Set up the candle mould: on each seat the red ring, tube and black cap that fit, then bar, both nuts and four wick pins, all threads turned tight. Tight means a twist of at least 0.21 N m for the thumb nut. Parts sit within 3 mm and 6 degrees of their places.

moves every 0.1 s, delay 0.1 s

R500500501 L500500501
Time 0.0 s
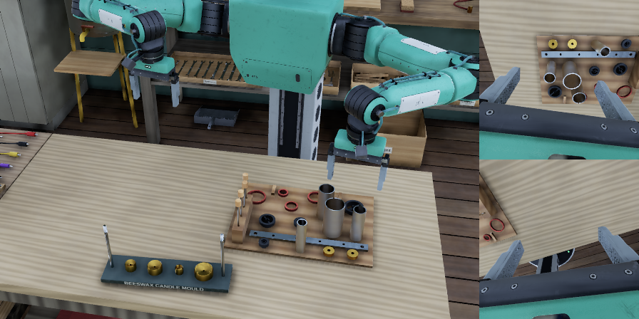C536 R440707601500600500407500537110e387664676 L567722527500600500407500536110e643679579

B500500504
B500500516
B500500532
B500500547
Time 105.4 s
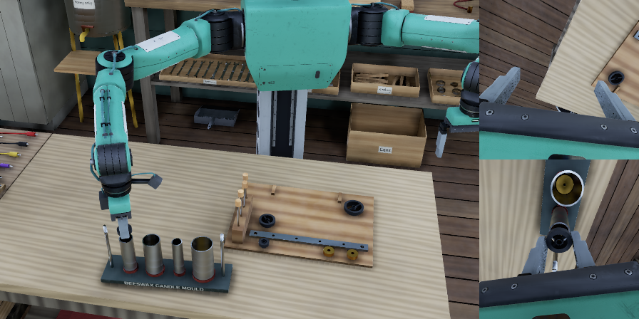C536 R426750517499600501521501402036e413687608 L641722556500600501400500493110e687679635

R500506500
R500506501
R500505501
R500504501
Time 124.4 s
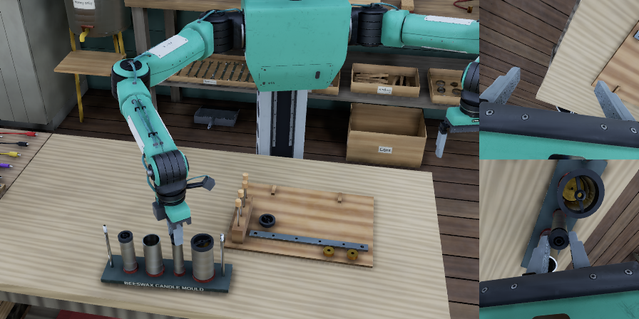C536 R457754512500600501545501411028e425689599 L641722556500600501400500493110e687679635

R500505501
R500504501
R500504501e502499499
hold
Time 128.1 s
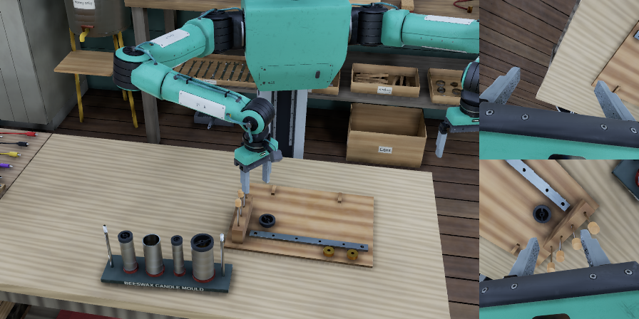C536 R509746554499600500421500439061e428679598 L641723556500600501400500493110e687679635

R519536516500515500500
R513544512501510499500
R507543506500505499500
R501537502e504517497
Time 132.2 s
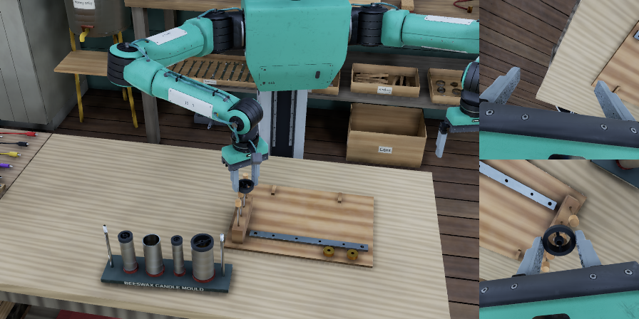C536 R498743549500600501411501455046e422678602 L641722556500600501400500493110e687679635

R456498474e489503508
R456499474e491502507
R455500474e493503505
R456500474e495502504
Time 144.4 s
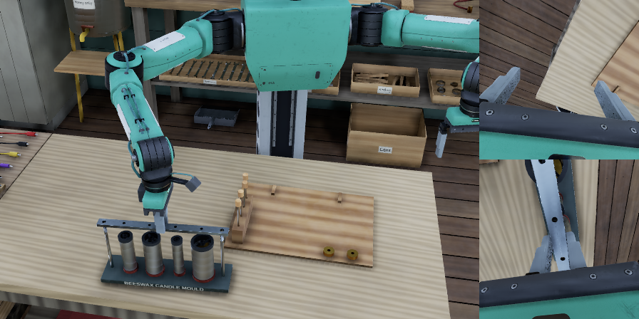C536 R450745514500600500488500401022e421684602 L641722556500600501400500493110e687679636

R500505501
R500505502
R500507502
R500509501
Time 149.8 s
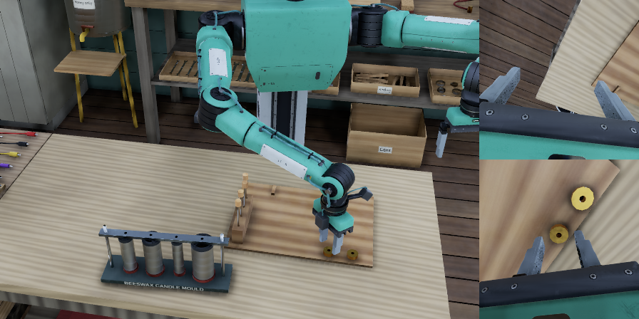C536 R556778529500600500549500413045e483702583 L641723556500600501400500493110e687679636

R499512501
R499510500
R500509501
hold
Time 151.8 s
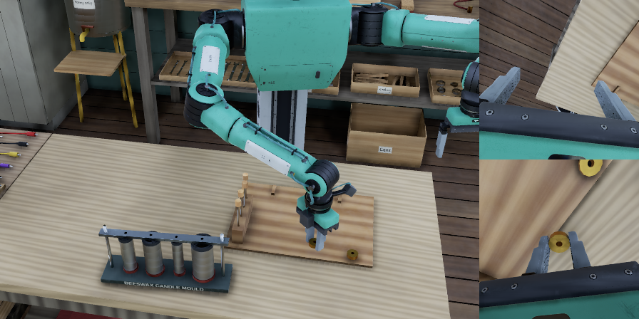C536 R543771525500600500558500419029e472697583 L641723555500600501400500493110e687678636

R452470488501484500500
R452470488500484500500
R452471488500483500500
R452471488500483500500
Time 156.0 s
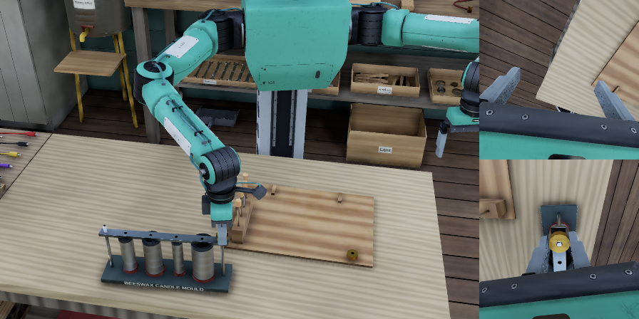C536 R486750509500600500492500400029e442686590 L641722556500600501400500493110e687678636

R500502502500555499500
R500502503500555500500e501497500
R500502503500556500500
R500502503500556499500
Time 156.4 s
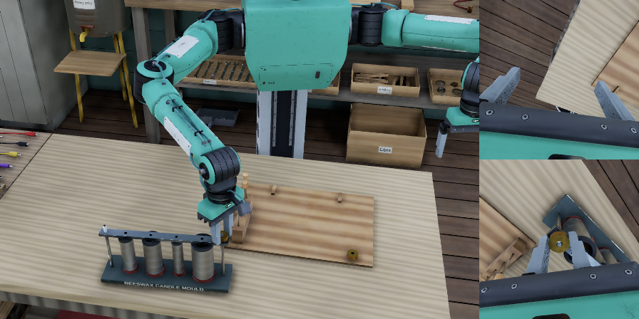C536 R486750509500600500424500435029e442686590 L641723555500600501400500493110e687679636

R500502503500556499500e501499499
R500502503501556499500
R500502503501556499500
R500502503501555499500e502499499
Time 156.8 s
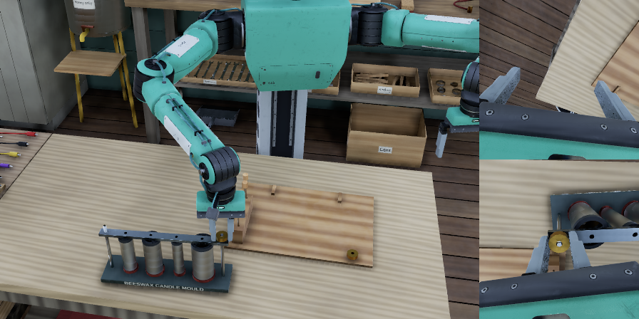C536 R486750509500600499400500510029e442685590 L641723556500600501400500493110e687679636

R501502503501555499500
R501502503500556499500
R501502503500556499500e501497500
R501502503500556499500
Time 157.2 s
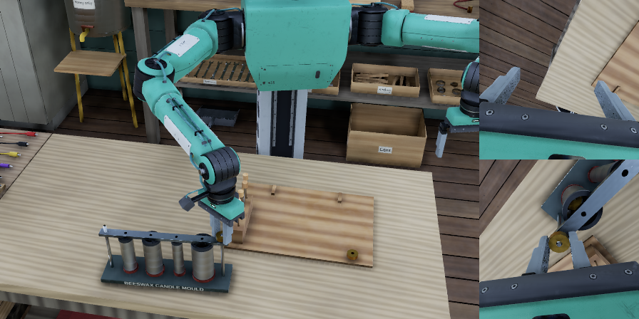C536 R486750509500600500437500578029e442684590 L641723555500600501400500493110e687678636

R501502503500555499500
R501502503500555499500e501500499
R501502502500556499500
R501502502500556499500e502496500
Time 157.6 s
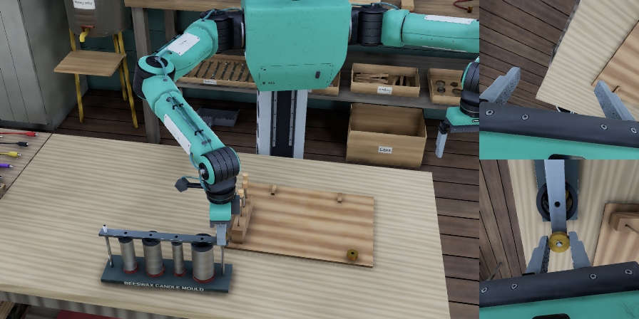C536 R486750509500600500511500599029e442682590 L641722556500600501400500493110e687679636

R501502502500552499500
R501502502500533499500
R501502502500513500500
hold
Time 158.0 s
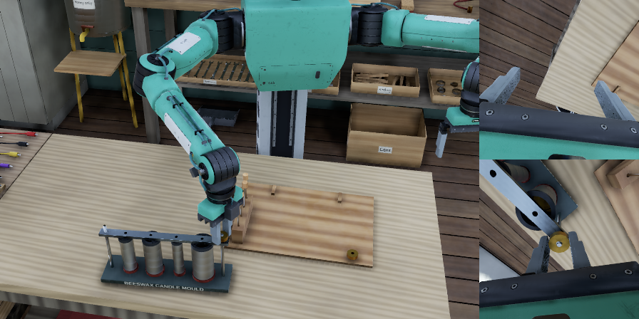C536 R486750509500600500564500576029e442681590 L641723556500600501400500493110e687679636

hold
R501502502500500500513
hold
hold
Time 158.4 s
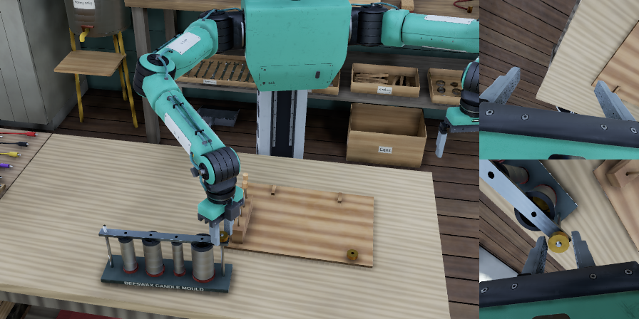C536 R486750509500600500565500576042e443681590 L641723556500600501400500493110e687679636

hold
R500500501500497500500
R500500501500478500500
R500500501500457500500
R499500501500447500500e500503500
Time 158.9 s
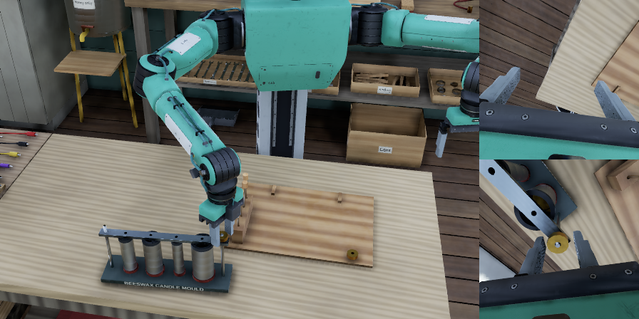C536 R486751509500600500555500583042e443682590 L641722556500600501400500493110e687679636

R499499501500445500500
R500499501500444500500
R500500501500444500500e501504499
R499500501500444500500
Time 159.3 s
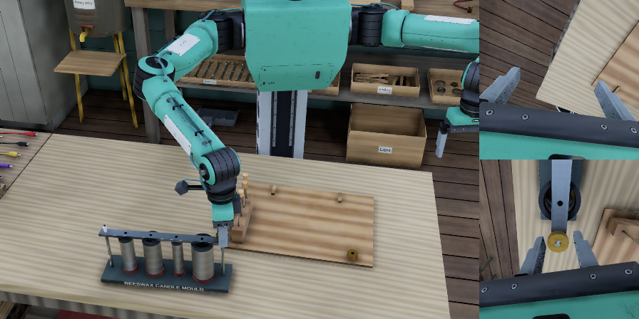C536 R486750509500600500480500598042e442683590 L641722556500600501400500493110e687679636

R499500501500444500500e501500500
R500500501500444500500
R500499501500445500500
R500500501500445500500
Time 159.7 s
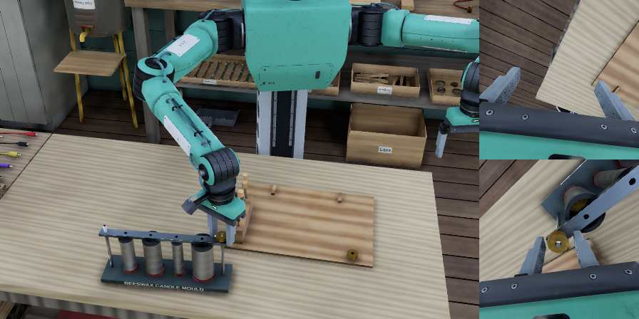C536 R486751509500600500415500553042e442684590 L641723556500600501400500493110e687679636

R499500501500444500500e501501500
R500500501499444501500
R500500501499444501500
R500500501500444500500e502502499
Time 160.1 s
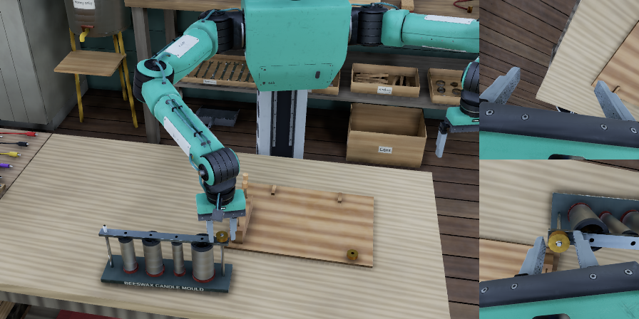C536 R486751509500600500403500476042e441685590 L641722555500600501400500493110e687678636

R499500501500445500500
R499499501500445500500
R499500501500444501500e502503499
R500500501500444501500
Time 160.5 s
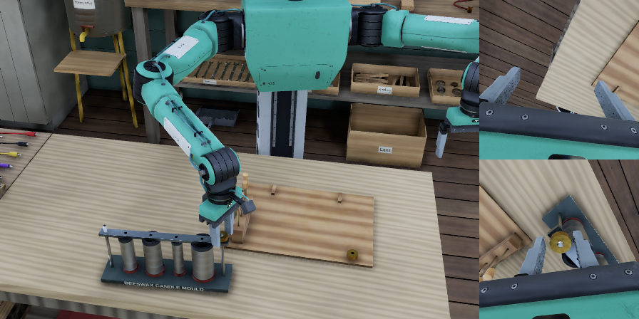C536 R486750509500600500450500414042e441686590 L641723556500600501400500493110e687679636

R501500501500444500500
R500500501500444500500e500502501
R499500501499444500500
R500499501499444500500e500500500
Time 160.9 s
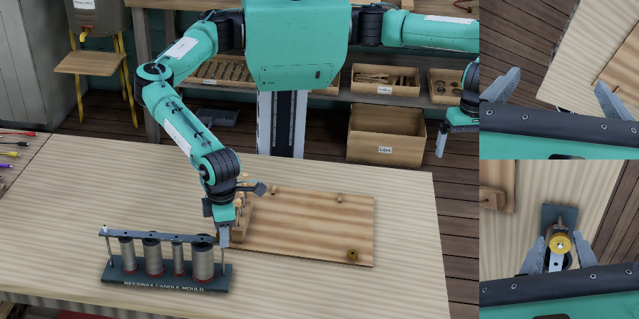C536 R486751509500600500528500404042e441687590 L641723556500600501400500493110e687679636

R500500501500445500500
R500499501500445500500
R499500501500448500500e501500500
R499500501500466500500
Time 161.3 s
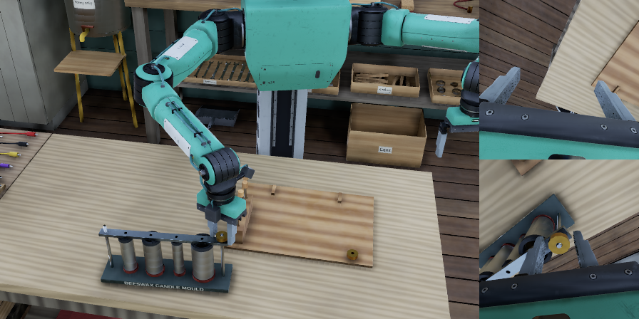C536 R486750509500600500588500453042e441688590 L641723556500600501400500493110e687678636

hold
hold
hold
R500500501500500500460
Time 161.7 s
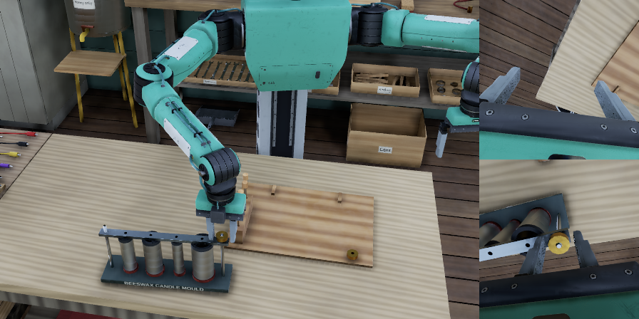C536 R486751509500600500598500481042e441687590 L641722556500600501400500493110e687679636

hold
hold
hold
R500500501499512500500
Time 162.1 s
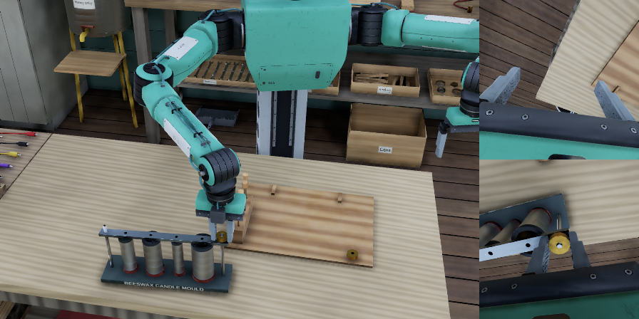C536 R486751509500600501598500482029e441687590 L641722556500600501400500493110e687679636

R500500501499532500500
R500500501500548500500
R500500501500554500500e502497500
R500500501500554500500
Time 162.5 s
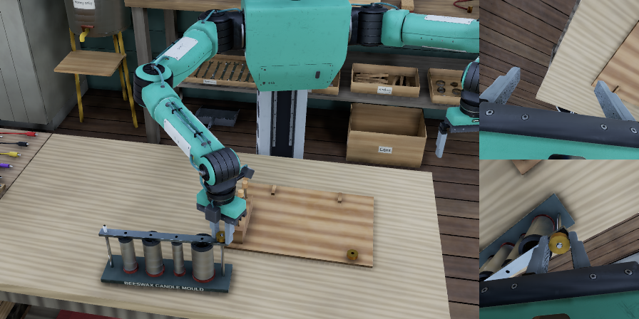C536 R486751509500600500578500437029e441688590 L641723556500600501400500493110e687679636

R499500501500554500500
R499499501500554499500
R499499502500554499500e500498500
R499499502500554500500
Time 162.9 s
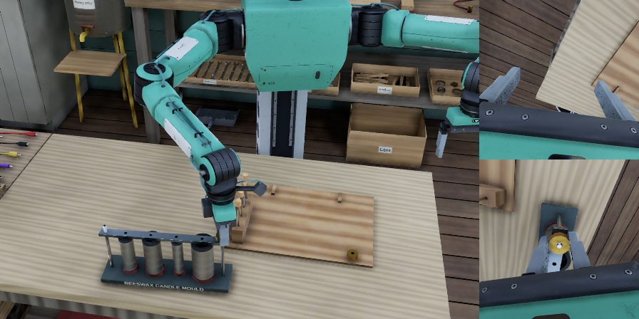C536 R486751509500600500511500401029e441687590 L641723555500600501400500493110e687679636

R499499502500554500500e503496498
R499499502500554500500
R499499502500555500500
R499499503500555500500e501497500
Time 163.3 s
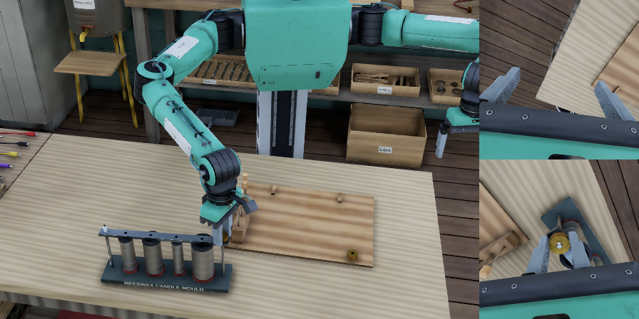C536 R486751509500600500438500421029e442686590 L641723555500600501400500493110e687678636

R500499503500554500500
R500499503500554499500
R500499503500554499500e501499499
R500499503500554499500
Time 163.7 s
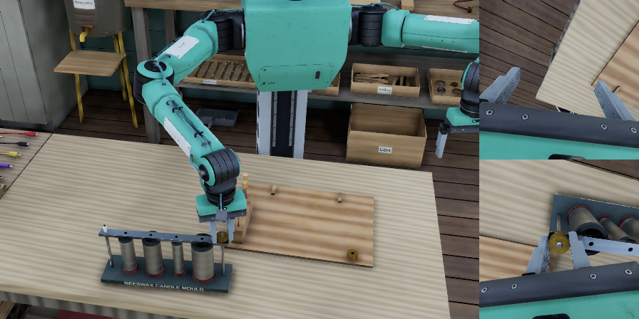C536 R486751508500600500401500488029e442686590 L641723555500600501400500493110e687679636

R500499503501554499500e502496500
R500499503501554499500
R501499503500554499500
R501499503500554499500e501497500
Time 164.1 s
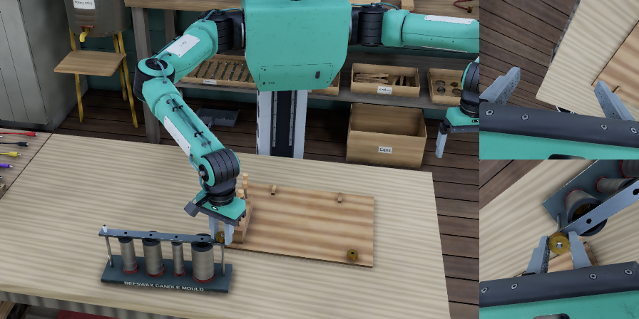C536 R486751509500600500421500562029e442684590 L641723555500600501400500493110e687679636

R501499503500554499500
R501499503500554499500
R501499503500554499500
R501499502500554499500e502495500
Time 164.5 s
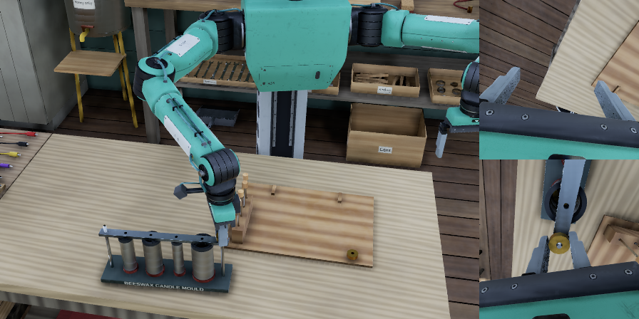C536 R486751509500600500488500599029e442683590 L641723555500600501400500493110e687679636

R502499502500554499500
R502499502500543500500
R501499501500522500500
hold
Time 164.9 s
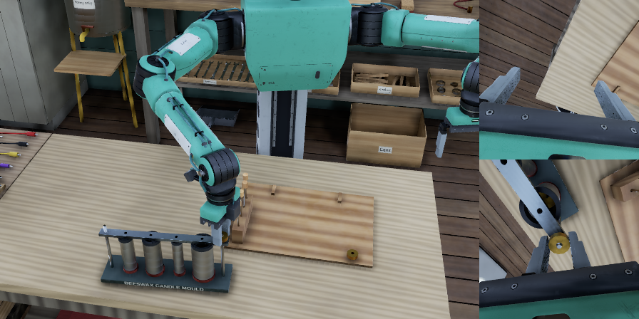C536 R486751509500600500552500586029e443682590 L641722555500600501400500493110e687679636

hold
hold
R501499501500500499513
hold
hold
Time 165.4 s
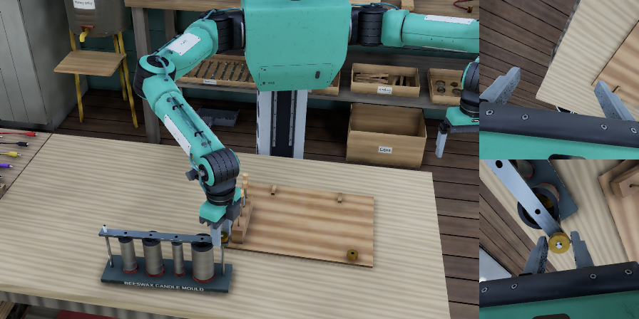C536 R486751509500600500553499585041e443682590 L641722556500600501400500493110e687679636

hold
R500500501499487500500
R500500501499466500500
R499499501500451501500e502502499
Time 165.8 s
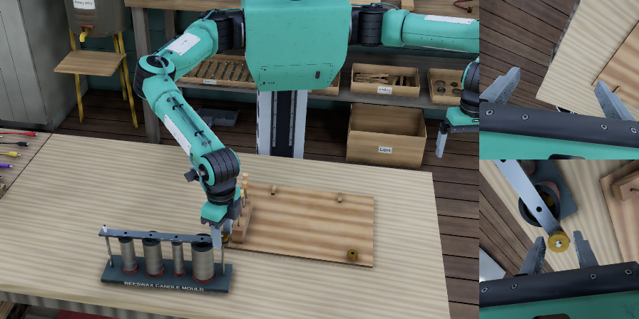C536 R486751509500600500542500591042e442682590 L641723556500600501400500493110e687679636

R499499501500445501500
R500500501500444500500
R500501502500444500500e501502499
R499500501500444500500
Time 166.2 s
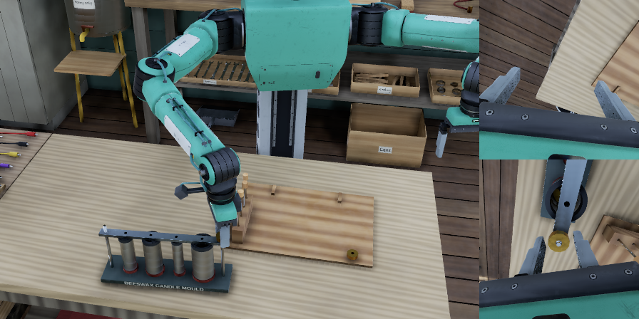C536 R486751509500600500465500594042e442684590 L641723556500600501400500493110e687678636

R500499501500444500500
R500500502500445500500e501503499
R500500501500445500500
R499499501500444501500
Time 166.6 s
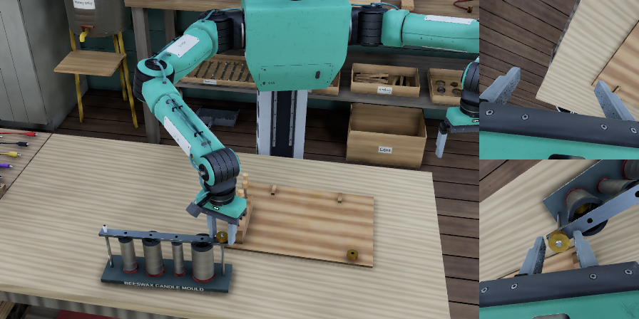C536 R486751509500600500408500540042e442684590 L641723555500600501400500493110e687679636

R499500501500444501500e502503499
R500500501500444500500
R500500501500444500500
R499500501500445500500e500502501
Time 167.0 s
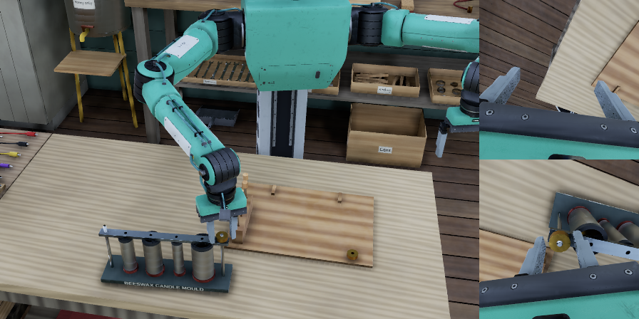C536 R486751509500600500408500461042e442685590 L641722556500600501400500493110e687678636

R500500501500445500500
R500499501500444500500e502500499
R500500501500444500500
R500500501499444500500
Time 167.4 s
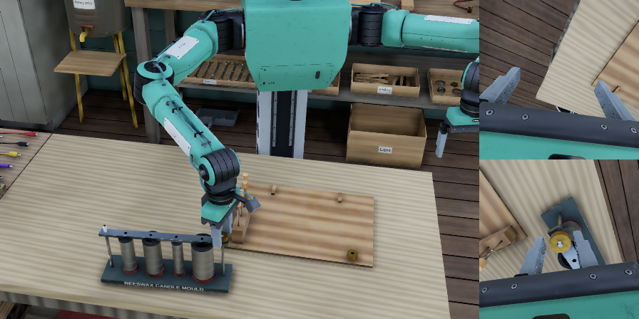C536 R486750509500600501464501407042e442686590 L641722555500600501400500493110e687679636

R500501501499444500500e500502500
R499499501500444500500
R499498501500445500500
R500500501500445500500e502503499
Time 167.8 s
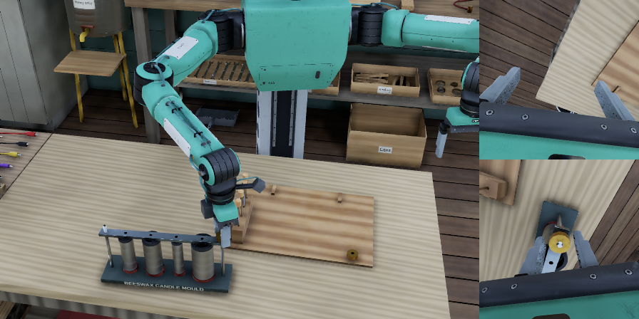C536 R486750509500600501542500409042e441687590 L641723556500600501400500493110e687679636

R500500501499444500500
R500500501499444500500e501501499
R499500501500444501500
R499500501500456501500
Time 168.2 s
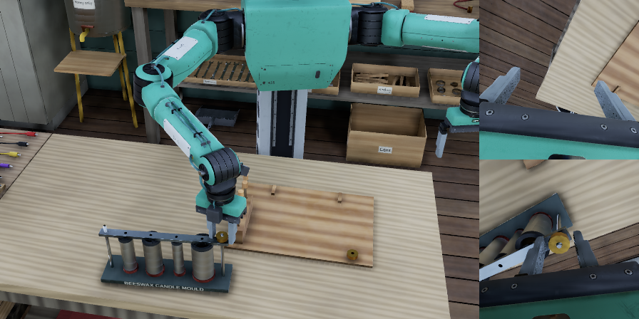C536 R486751509500600500595500468042e441688590 L641723556500600501400500493110e687678636

R500500501500478500500
hold
hold
hold
R500500501500500500460
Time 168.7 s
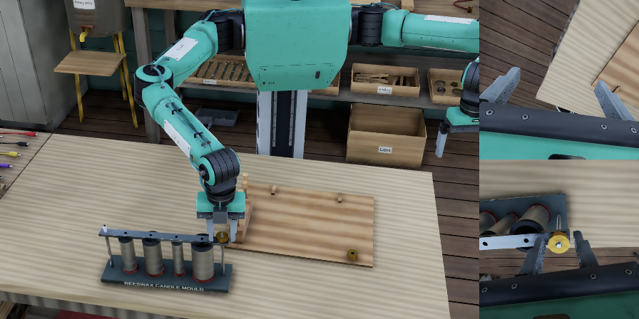C536 R486751509500600500600500497042e441689590 L641722556500600501400500493110e687679636

hold
hold
hold
R500500501500511500500e501496501
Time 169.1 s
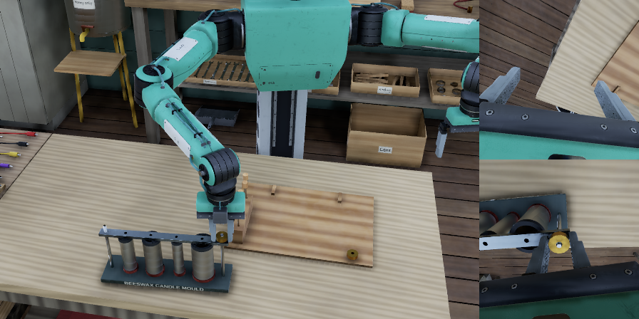C536 R486751509500600500600500497029e441689590 L641722556500600501400500493110e687679636

R500500501500532500500
R500500501500548500500
R500500501499553500500
R500499501500553500500e501497501
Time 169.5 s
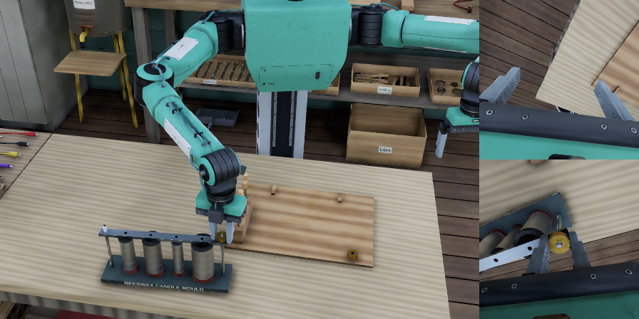C536 R486751509500600500591500459029e442688590 L641723556500600501400500493110e687679636

R500499501500554499500
R500499501500554500500
R500499502500554500500e501498500
R500499502499553500500
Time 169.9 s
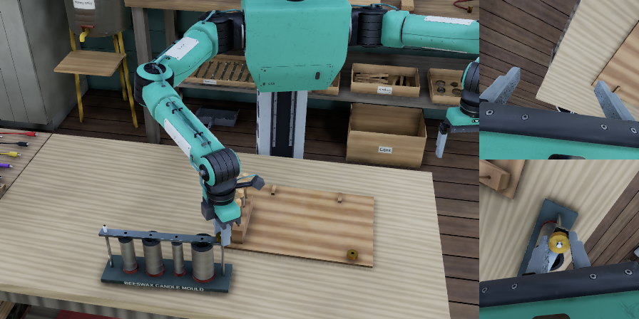C536 R486751509500600500536501407029e442687590 L641723555500600501400500493110e687679636

R500499502500553500500
R500499502500554499500e500498501
R500499502500554499500
R500499502500553500500
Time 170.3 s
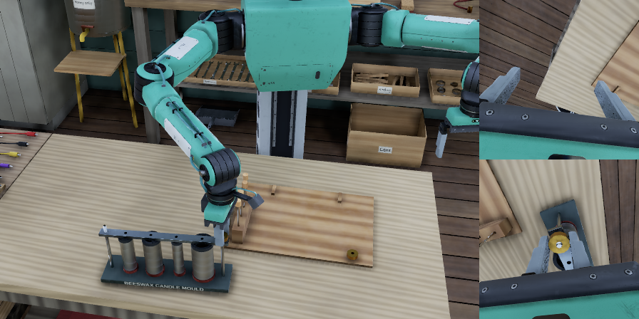C536 R486751509500600500461500408029e442686590 L641723555500600501400500493110e687679636

R500499502500553500500e502498499
R500499502500554500500
R500499502500554500500
R500499503500554500500e501498500
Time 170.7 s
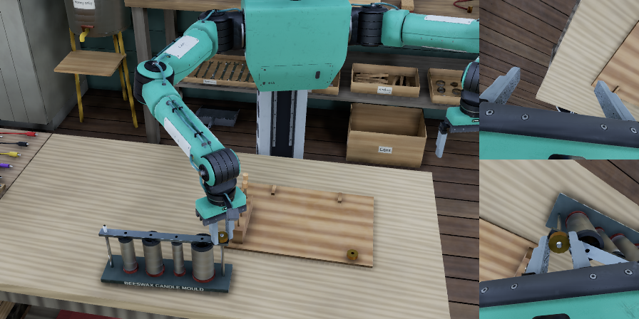C536 R486751509500600500408500461029e442686590 L641722555500600501400500493110e687678636

R500499503500553499500
R500499503500553499500e501496499
R500499503500554499500
R501499502500554499500
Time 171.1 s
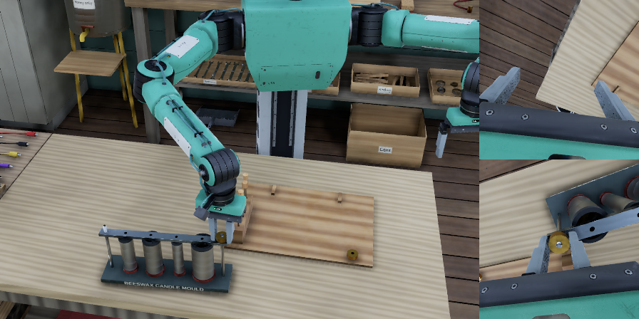C536 R486751509500600500407500537029e442685590 L641723555500600501400500493110e687678636

R501499502500553499500e502497500
R501499502500553499500
R501499502500554499500
R501499502500554499500e502497499
